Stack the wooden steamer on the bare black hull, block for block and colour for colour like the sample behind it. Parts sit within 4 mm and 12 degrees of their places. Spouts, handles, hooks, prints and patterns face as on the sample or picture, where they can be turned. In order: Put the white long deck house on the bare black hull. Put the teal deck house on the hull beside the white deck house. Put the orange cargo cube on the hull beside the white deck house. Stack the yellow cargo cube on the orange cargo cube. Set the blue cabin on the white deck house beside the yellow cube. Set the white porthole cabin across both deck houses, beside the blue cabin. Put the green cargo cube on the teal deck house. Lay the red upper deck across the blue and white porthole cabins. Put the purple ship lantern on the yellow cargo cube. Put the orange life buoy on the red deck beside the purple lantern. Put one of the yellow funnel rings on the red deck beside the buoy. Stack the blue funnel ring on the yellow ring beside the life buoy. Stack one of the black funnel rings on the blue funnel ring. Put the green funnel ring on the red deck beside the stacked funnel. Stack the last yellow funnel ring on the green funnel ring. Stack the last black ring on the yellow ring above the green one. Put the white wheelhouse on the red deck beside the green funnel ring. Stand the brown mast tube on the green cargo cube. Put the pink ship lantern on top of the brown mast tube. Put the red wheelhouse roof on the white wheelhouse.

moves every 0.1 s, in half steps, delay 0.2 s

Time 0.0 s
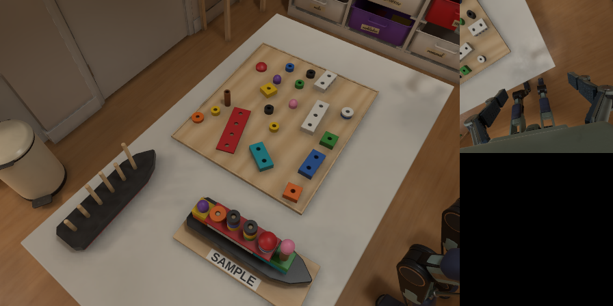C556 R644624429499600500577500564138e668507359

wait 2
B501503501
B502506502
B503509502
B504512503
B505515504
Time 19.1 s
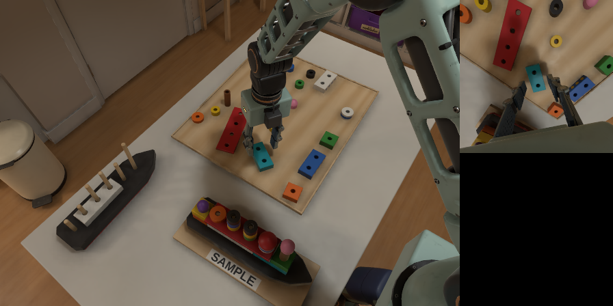C556 R514671373500600500594500534054e533530325

R500512498
R499522498
R499530498
R500534500
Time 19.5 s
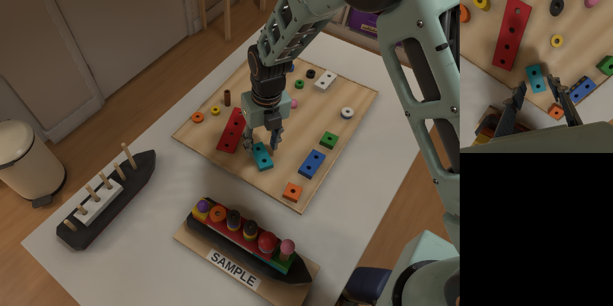C556 R514674373500600500594500534054e532532326

R500530500
R500522500
hold
R500502500
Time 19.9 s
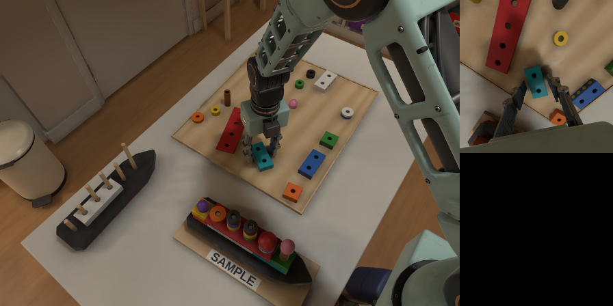C556 R514680373500600500594500533054e531536329

hold
hold
R500500500500498500470
hold
hold
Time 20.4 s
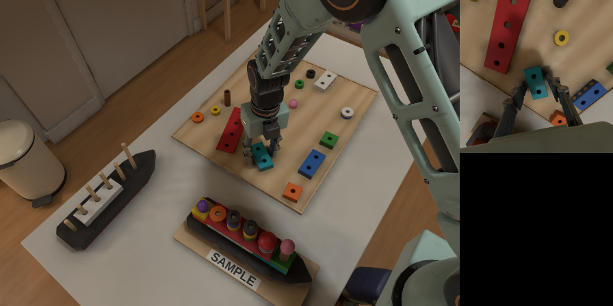C556 R514680373500600500594500534051e531536329

hold
hold
hold
hold
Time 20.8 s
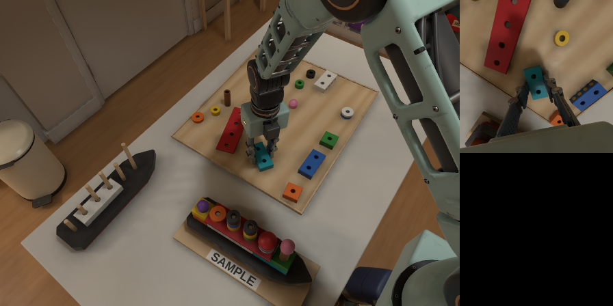C556 R514680373500600500594500534037e531536329

hold
R500494500
R500482500
R492464500500502500500
R478450497500506500500
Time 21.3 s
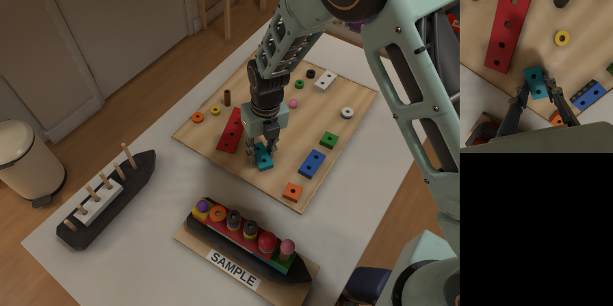C556 R514679373500600500594500534037e531535329

R454444493500512500500
R431448489500522500500
R415454485500528498500
R407458483500532498500
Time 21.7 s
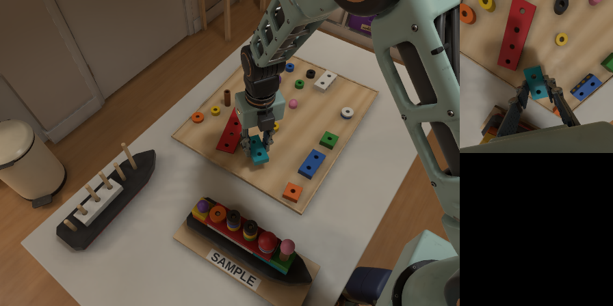C556 R507669372500600500596500527037e528530321

R405458485500534500500
R409460486500536500500
R405458485500536500500
R407460483502534500500
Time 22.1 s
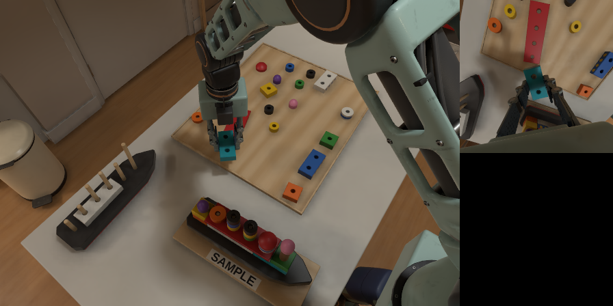C556 R486659368500600500600500503037e518530311

R409460486502534500500
R407458483500534502500
R407460483500534502500
R409462486502534500500
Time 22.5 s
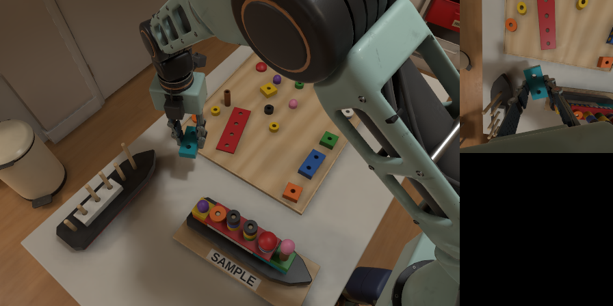C556 R466650364501600500597499476037e510534305

R407470485502532500500
R405478485500532500500
R413488487500526502500
R421496487501516502500
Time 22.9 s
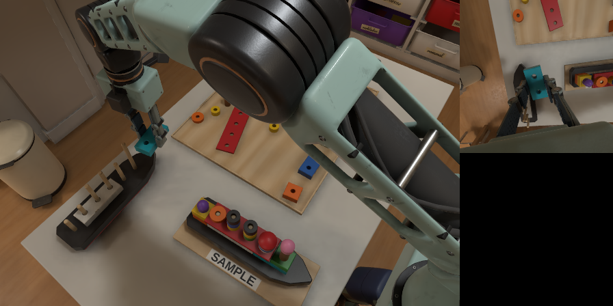C556 R445642360501600500588499453037e501543302

R445504490501506502500
R466514496
R485516501
R496508501
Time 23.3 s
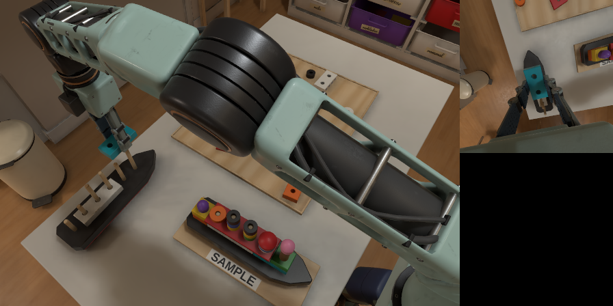C556 R430642357500600500583500444037e496553303

hold
hold
hold
R500508498
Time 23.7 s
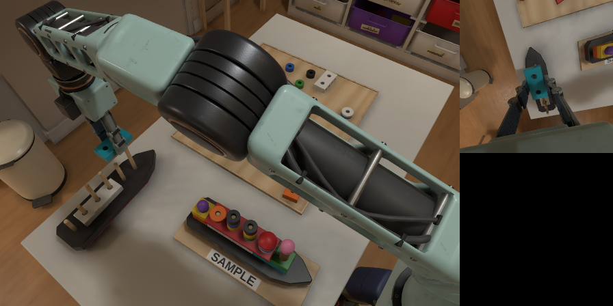C556 R429643358500600500583500444037e496554303

R500516498
R500520498
R500520500
R500532500
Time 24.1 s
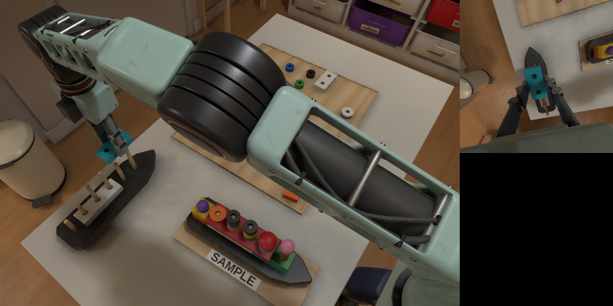C556 R429646357500600500583500444037e495554303

R500542500
R500546500
R500544500
R500552500
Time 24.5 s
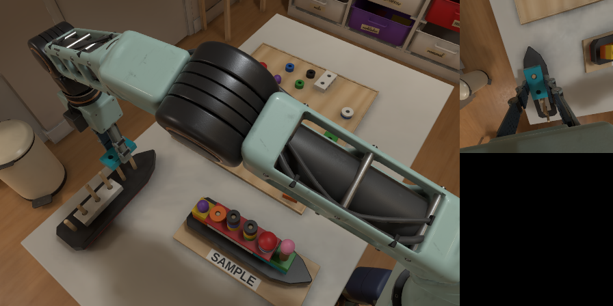C556 R429654357500600500583500444037e494558304

R500564500
R500566500
R500556500
R500540500
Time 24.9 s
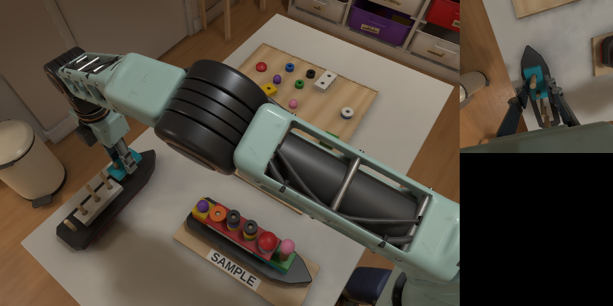C556 R429667357500600500583500444037e492565305

R500526500
hold
hold
R500502500500500500517
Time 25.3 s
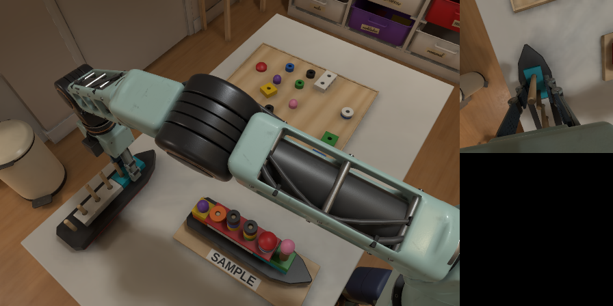C556 R429673357500600500583500444037e491568306

hold
hold
hold
R500498500
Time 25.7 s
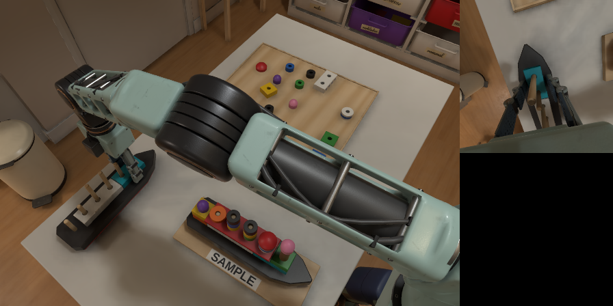C556 R429674357500600500583500444054e491569306

R500488500
R500472500
R500448500
R500434500
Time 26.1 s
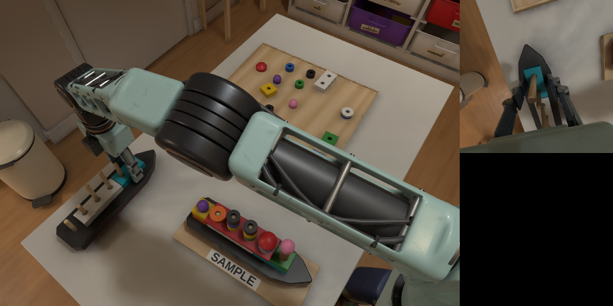C556 R429669357500600500583500444054e492567306

R500424500
R500422500
R500422500
R504428499
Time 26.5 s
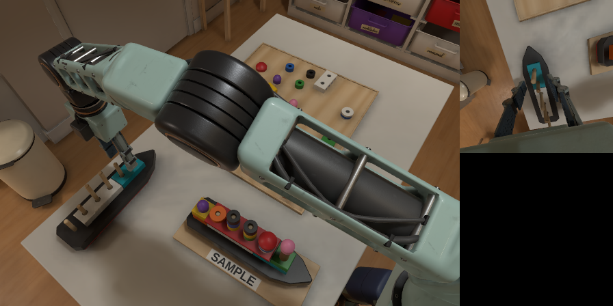C556 R429654357499600500583501444054e494558304

R521444499
R540460496498500500500
R568482492496498501500
R589500491496496501500
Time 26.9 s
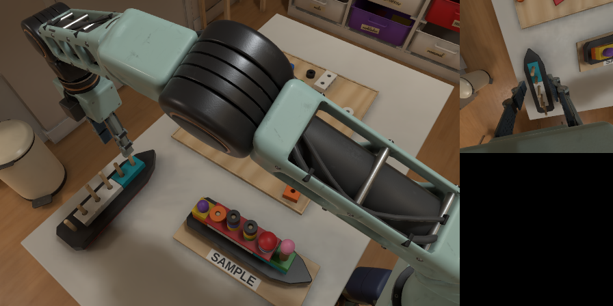C556 R434642357499600500583500444054e498548302

R601512490496496501500
R606518489495496503500e544440490
R604522487493496502500
R604524487493496502500
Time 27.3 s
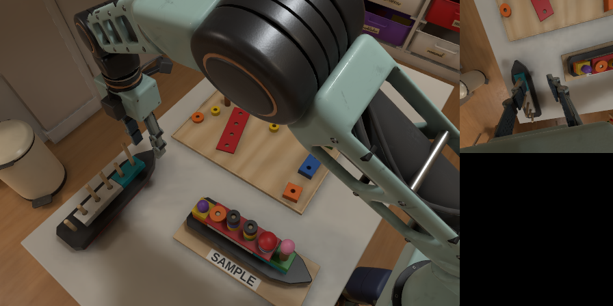C556 R458644355496600496584501447054e508532299

R602524488493496502500
R602524488494496501500
R602526488494496501500
R604526487493496502500
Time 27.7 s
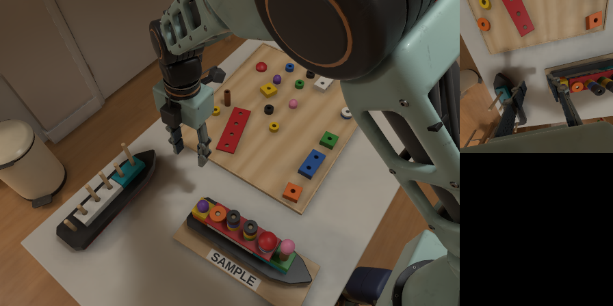C556 R478649352495600492586501449054e518523301

R602524488493496502500
R604526489493496502500
R604526489493496502500
R604524489493496502500
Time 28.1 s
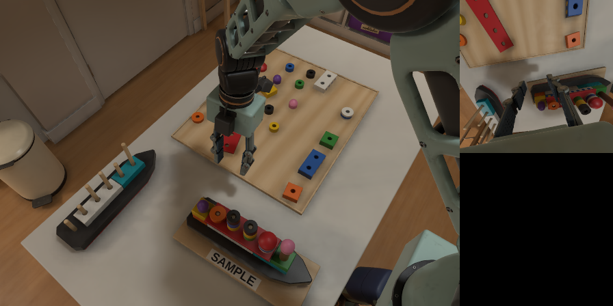C556 R501655350492599488587501452054e529519306

R602526488494496501500
R597532489494496501500
R583540490
R566546492498498500500
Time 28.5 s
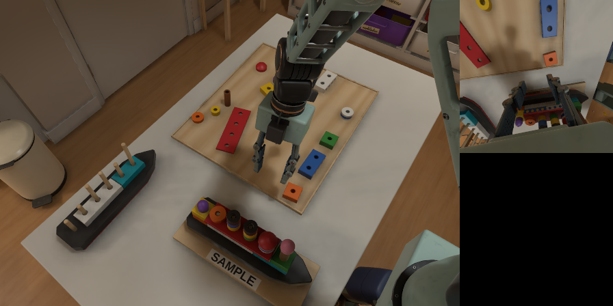C556 R523661348491598483589500454054e538518314

R536540495
R517532498
R504516501
hold
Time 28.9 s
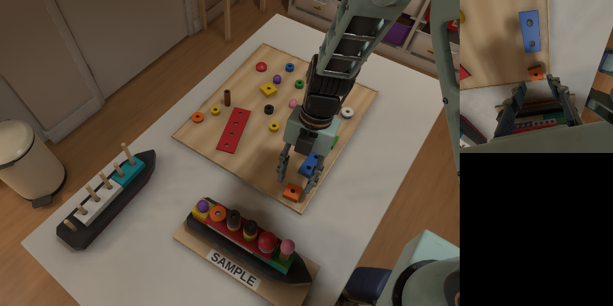C556 R533670347491598482589500455054e541522321

hold
R500500500
R500502500
R500510500
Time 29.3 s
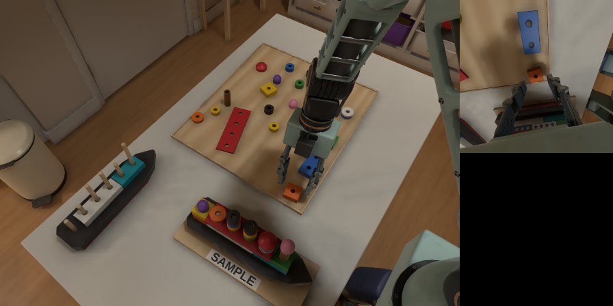C556 R533670347491598482589500455054e541523321

R500520502
R500530502
R500534500
R500528500
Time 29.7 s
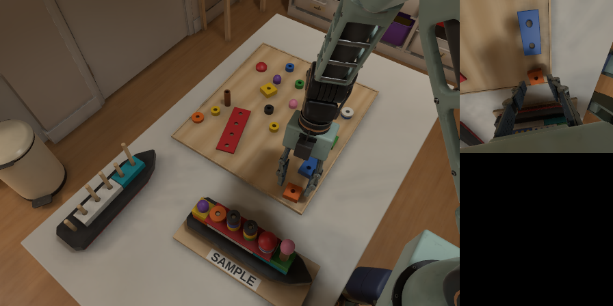C556 R533675347491598482589500455054e540526325

R500520500
R502512500
hold
hold
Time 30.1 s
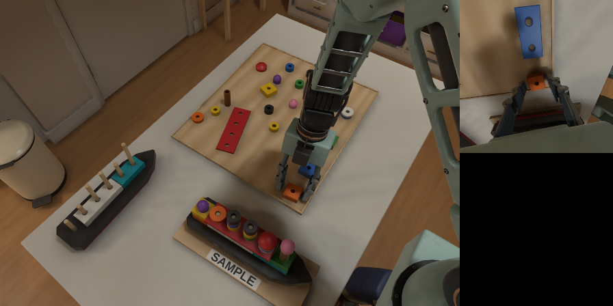C556 R533679347491598482589500455054e540529328

hold
R498498500500500500470
hold
R500500500
hold
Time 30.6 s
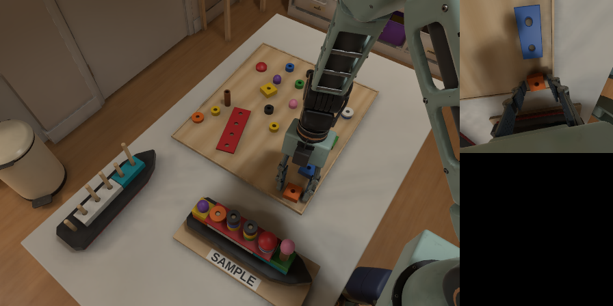C556 R533679347491598482589500455040e540529328

hold
hold
hold
hold
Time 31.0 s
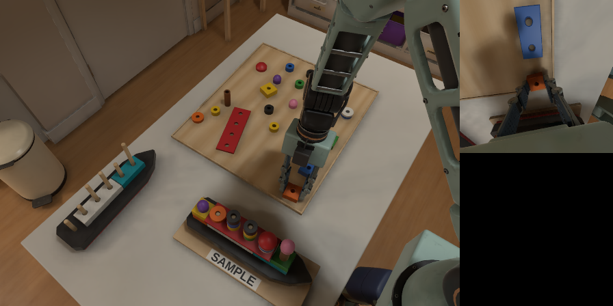C556 R533679347491598482589500455037e540529328

R500494500
R500480500
R492460498
R476442496
R453434490500502500500
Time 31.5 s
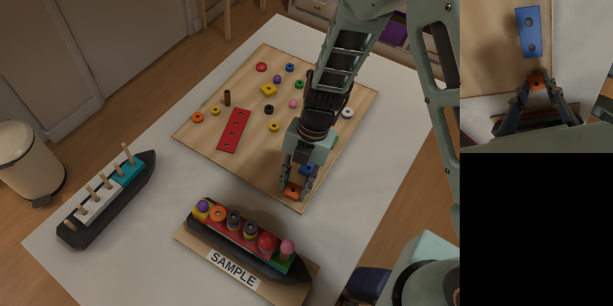C556 R532676347491598482589500455037e540525324

R429436487
R416438483498502500500
R411440484498504500500
R409440484500504500500
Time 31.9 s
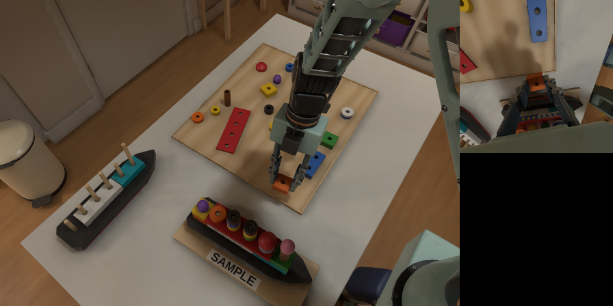C556 R518660344491598482589500454037e536518311

R409440484
R409440484500502502500
R417448484500504502500
R425458486
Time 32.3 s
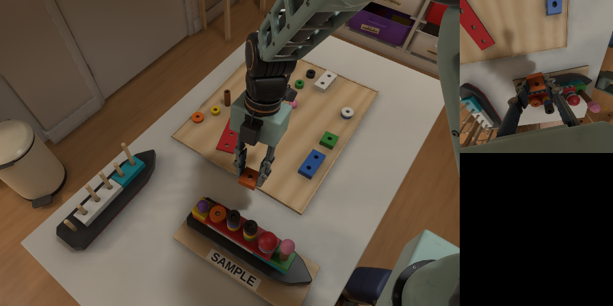C556 R498647340491598483588500452037e533514300

R431474487500502500500
R427492486500504500500
R413502485
R400506481500502502500
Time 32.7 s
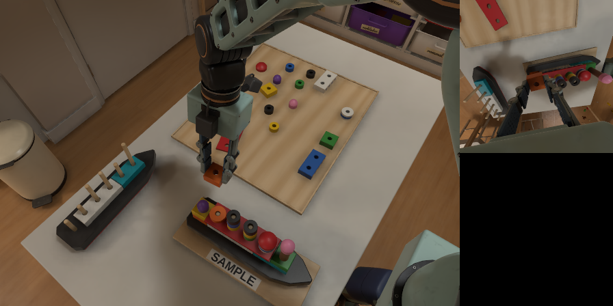C556 R484640337491598483587499450037e528514296

R394510478500504502500
R394510480
R396508480502504500500
R392508479
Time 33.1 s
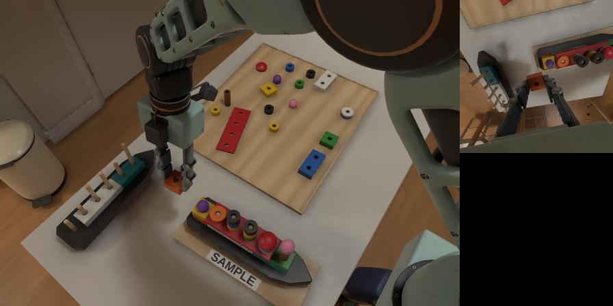C556 R462642333490598482585499448037e517522295

R394508480501504502500
R392508479
R390508479500504502500
R392514479
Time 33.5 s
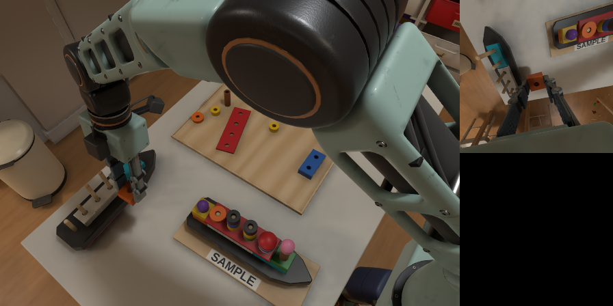C556 R438643328490598483584499446037e504533293

R395522482501502502500
R407534483501502504500
R421544485499502504500
R445546490
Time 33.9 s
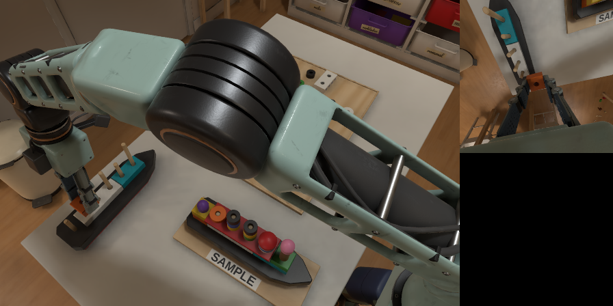C556 R415647323490598484583499444037e493552294

R470538497
R487524501
hold
hold
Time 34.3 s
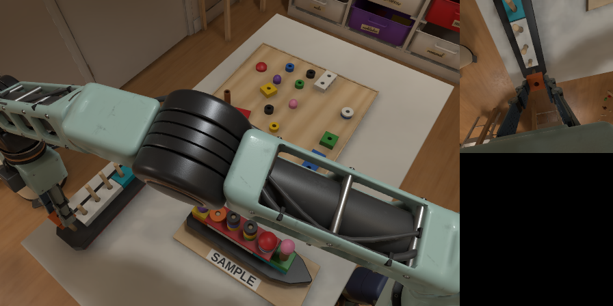C556 R405656321489598483583500444037e488565296

hold
hold
R498506500
R498514500500500498500
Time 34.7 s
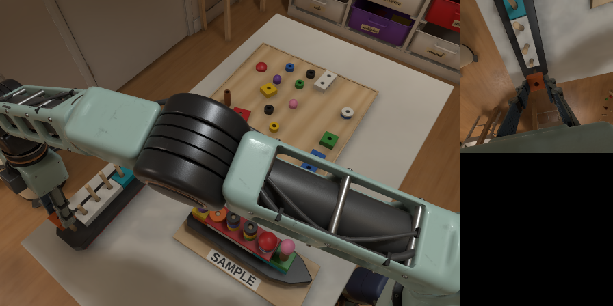C556 R405657321489598483583500444037e488564296

R498518500
R500520502
R500526502
R500538500
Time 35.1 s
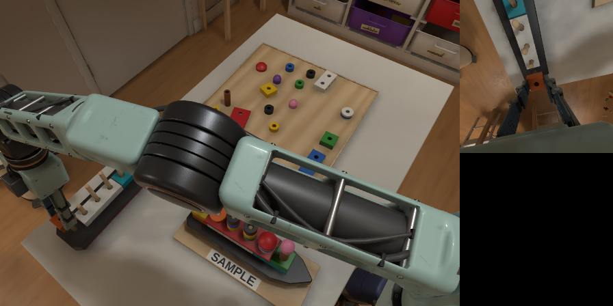C556 R404661321490598483583499444037e487568296

R500546500
R500544500
R500534500
R500520500
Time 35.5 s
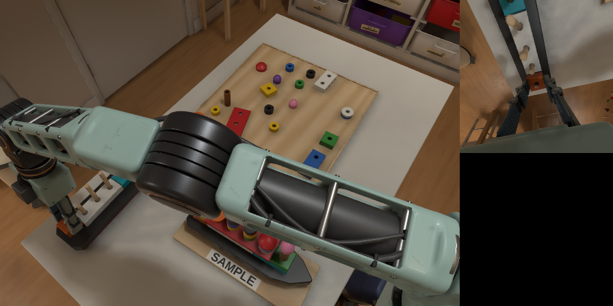C556 R404669321490598483583499444037e487573297

R500510500
hold
hold
R500502500
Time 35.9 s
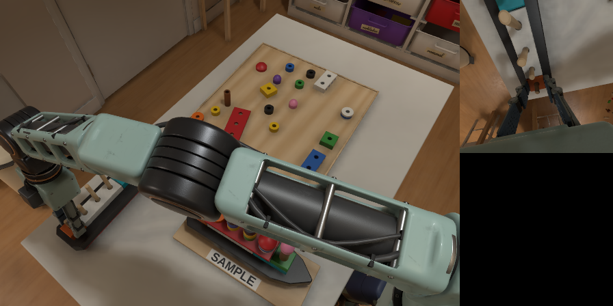C556 R404672321489598483583499444037e486575297

hold
hold
hold
R500500500500500500500
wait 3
R500500500500500500517
hold
hold
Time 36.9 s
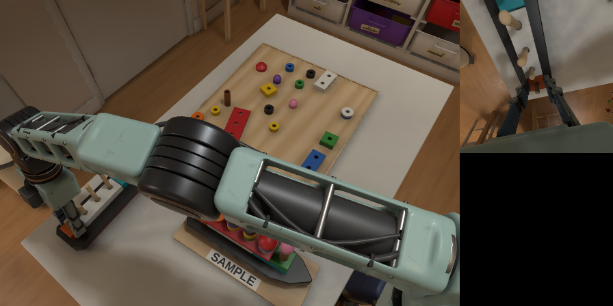C556 R404672321489598483583499444044e486574297

hold
R500498500
R500488500
R500472500
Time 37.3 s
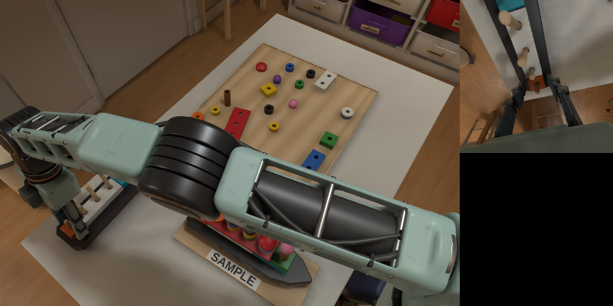C556 R404671321489598483583499444054e486574297

R500452500
R502436500
R508426508
R518426517
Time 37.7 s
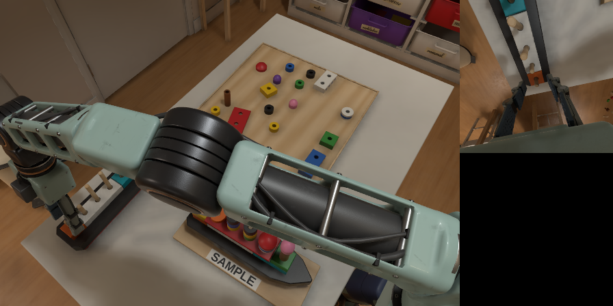C556 R405660322489598483583500444054e488568296

R533434533500502498500
R547448545500504498500
R553468550502504499500
R559480554503504497500
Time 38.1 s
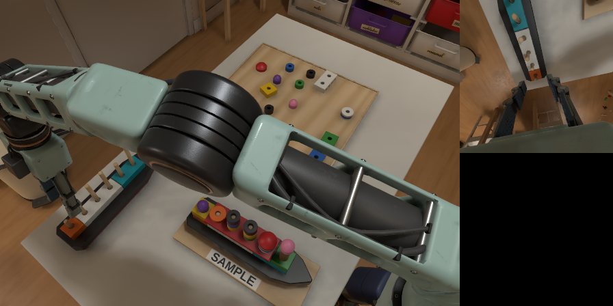C556 R413647329489598484582500442054e492556297

R567484562503506497500
R572486567503508497500
R579486573503508497500
R577488573503508497500
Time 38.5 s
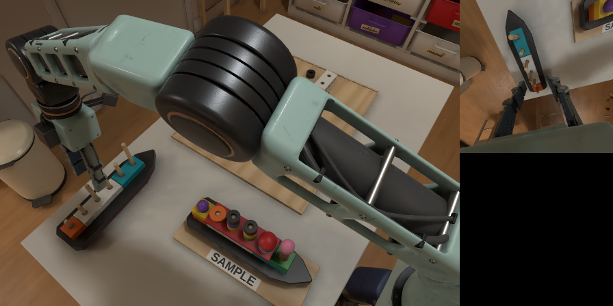C556 R425644341490599487579500439054e499546301

R577492573503508497500
R577498571503508497500
R575506570503508497500
R571510569503506497500
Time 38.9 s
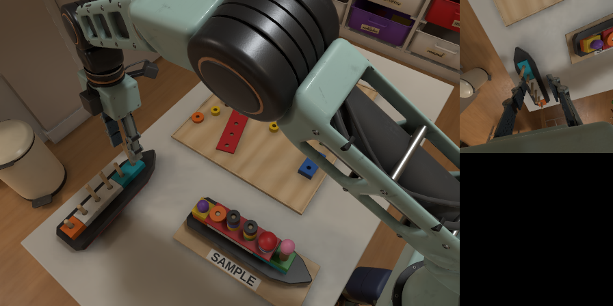C556 R444642359491599490575500433054e505540307

R573516570503506497500
R576520568503508497500
R578522569503508495500
R575522570505508497500
